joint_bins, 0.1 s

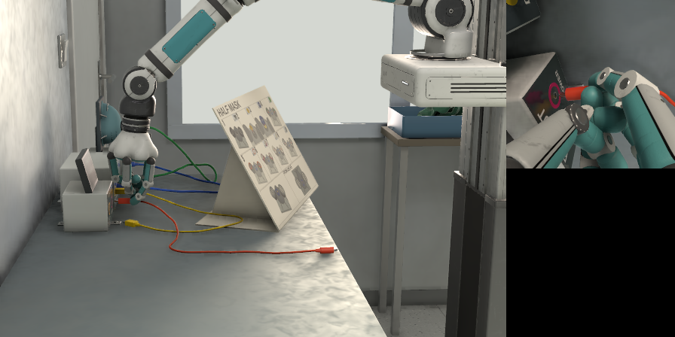R joints -4 68 66 0 40 -110, 749 49 52, 11 1 -99, -41 91 -4, 21, tips 0 31 90, 12 -6 147, 5 12 147, 7 -8 129, 18 4 106. Torso joints 850. Base. Camera 616 1827 515, -8 -97 -22, -100 8 1

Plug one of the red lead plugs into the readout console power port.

128 129 127 128 129 128 35 128 128 128 128 128 128 128 128 128 128 128 128 128 128 128 128 128 128 128
